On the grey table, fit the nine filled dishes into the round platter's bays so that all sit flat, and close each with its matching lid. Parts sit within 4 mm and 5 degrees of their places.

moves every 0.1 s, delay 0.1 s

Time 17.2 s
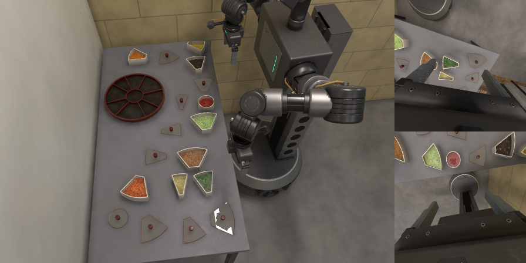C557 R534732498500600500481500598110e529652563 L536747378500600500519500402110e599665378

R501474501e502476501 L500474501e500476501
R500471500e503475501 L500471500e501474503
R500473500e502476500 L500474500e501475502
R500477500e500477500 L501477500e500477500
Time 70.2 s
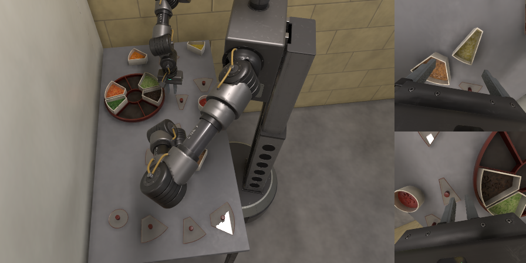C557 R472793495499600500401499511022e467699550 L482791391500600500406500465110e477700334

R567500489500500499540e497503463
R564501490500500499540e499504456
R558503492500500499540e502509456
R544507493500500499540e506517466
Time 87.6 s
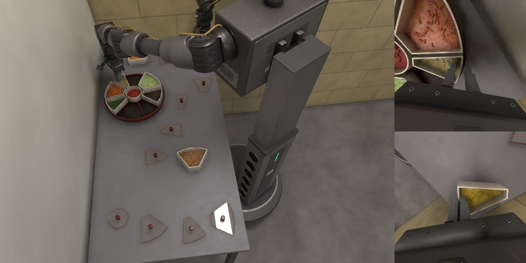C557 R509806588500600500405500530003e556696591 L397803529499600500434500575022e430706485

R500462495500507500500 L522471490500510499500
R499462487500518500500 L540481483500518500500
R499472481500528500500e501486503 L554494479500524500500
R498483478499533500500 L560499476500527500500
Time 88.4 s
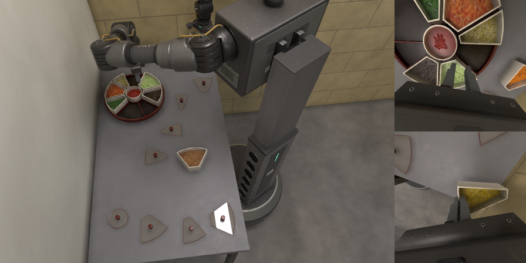C557 R508788577499600500436499577003e558688594 L429793517499600501479499598022e418700462

R498499477500535500500 L560501476500528499500e501497506
R498500477500535500500 L560501476499527499500e504501513
R498500479500533500500 L560501477499527499500e507500522
R498500480499531500500 L560501477499527500500e510504528
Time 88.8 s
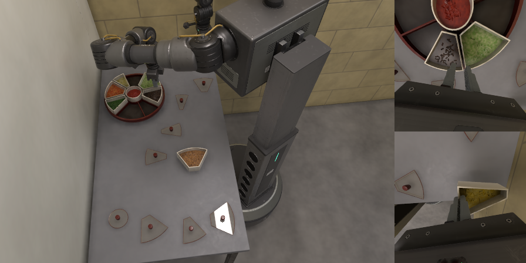C557 R507788569500600501479499598003e556693592 L452793508499600501516499599022e419700464

R498500485500525500500 L560500477500527500500e515502537
R499500489500517500500e495501496 L560500477500527500500e521505544
R500500494500509500500e496497498 L555500478499526500500e526504549
R500499497500504500500e498497500 L550500480499523500500e531504551
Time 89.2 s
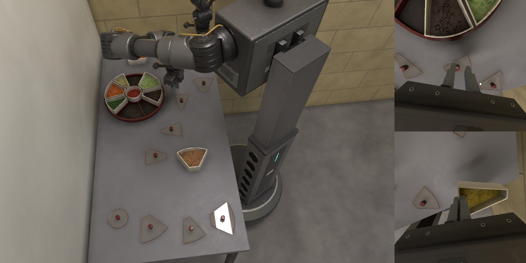C557 R506788562500600500514500599003e554696590 L476793499499600501551499586022e424701478

R500499499e500499500 L539500485499518500500e529505543
Re500499500 L527500490500512500500e522506529
L515500494500507499500e513504514
Le505502504
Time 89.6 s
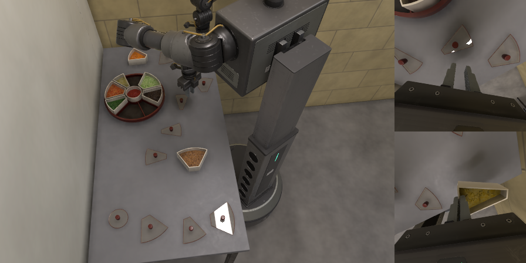C557 R507788561500600500518500598003e554695590 L492793493499600501571500570022e435703494

hold
hold
hold
hold
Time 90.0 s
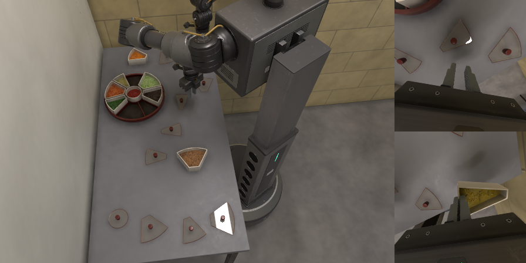C557 R506788561500600500517500598003e554695590 L493793492500600501573499568022e436704495

hold
R501500500
hold
hold
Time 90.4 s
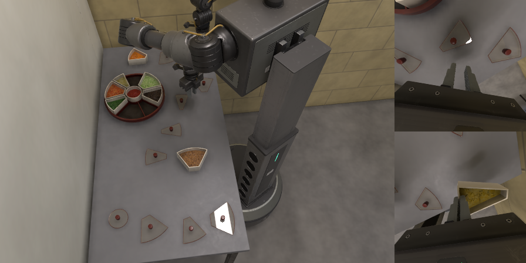C557 R507788561500600500517500598003e554695590 L493793492500600501573499568022e436704495

hold
B500500502
B501500509
L500500499 B501500519
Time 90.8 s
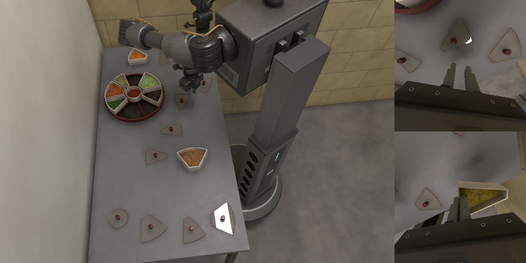C557 R506788561500600500517500599003e554695590 L493793492500600501573499569022e436704495

B502500530
B503500540
R498499498 B504500549
B504500557
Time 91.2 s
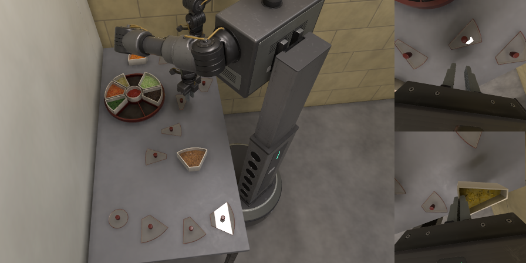C557 R496788555500600500507500600003e543695589 L490793485500600501566499575022e433704485

L500500499 B504500564
B505500570
B506500575
L500500499500499500500 B506500578
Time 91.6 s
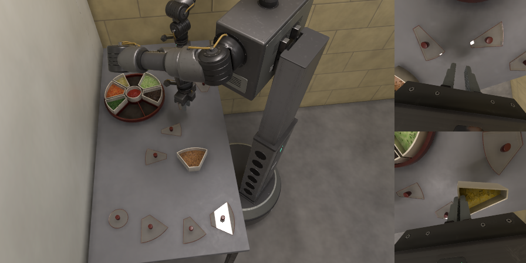C557 R478788541500600500488500599003e519695583 L486793470500600501550499587022e430704461

B505500581
B506501583
R501499499 B506501582
B506500580
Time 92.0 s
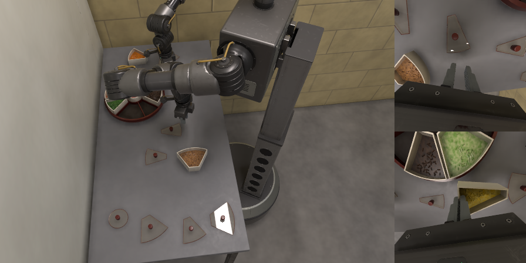C557 R461788518500600500465500594003e490695569 L485793452500600501527499596022e433704430

B505500577
B505500573
B505500566
B505500560
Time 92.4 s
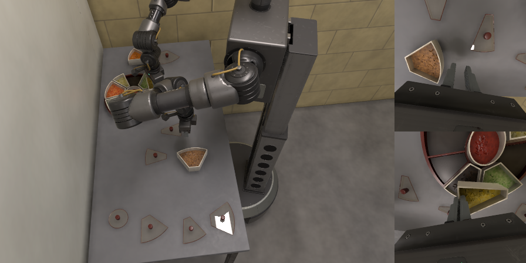C557 R450788494500600500445500583003e467695550 L488794435500600501505499600022e443704401

B504500553
R500500501 B503500544
B503500534
B502500524
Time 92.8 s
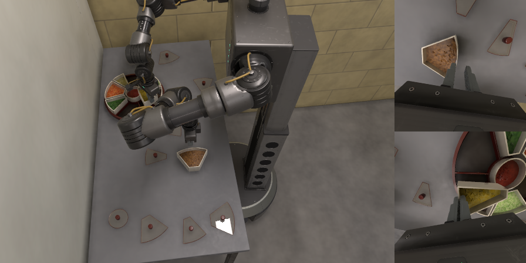C557 R445788477500600500433500574003e453695534 L492794424500600501490499600022e454704383

R500499502 L500500502499501500500 B501500514
R500499503
hold
hold
